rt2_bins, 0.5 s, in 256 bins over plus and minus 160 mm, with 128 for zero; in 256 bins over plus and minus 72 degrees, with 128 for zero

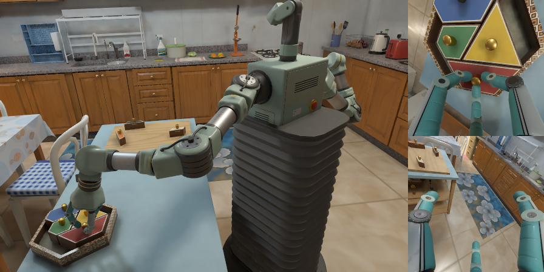R 286 -416 293, 86 31 -40, 30 -95 -9, 142, tips 0 -82 147, 71 41 147, -71 41 147. L 127 804 76, 16 25 -96, 49 -86 -14, 20, tips 0 19 145, 16 -8 145, -15 -8 145. Base. Camera -600 888 665, 72 -55 -43, -62 -78 -4

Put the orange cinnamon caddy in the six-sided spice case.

0 128 128 128 128 128 128 0 128 128 128 128 128 128 128 128 128 178 98 176 129 127 122 202 128 130 129 131 125 129 125 126 129 128 128 128
